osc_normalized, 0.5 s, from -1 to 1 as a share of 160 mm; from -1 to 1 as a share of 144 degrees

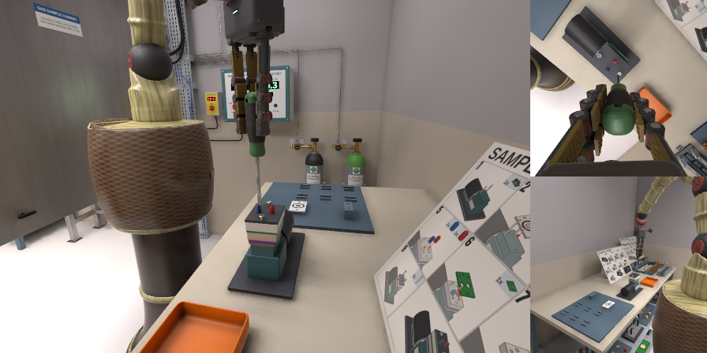R 397 -483 304, -1 1 -100, 55 -84 -1, 30. Camera 426 -908 336, -4 96 -28, 100 3 -3

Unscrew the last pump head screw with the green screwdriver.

[0.000, 0.019, -0.002, 0.000, 0.005, -0.431, 1.00]
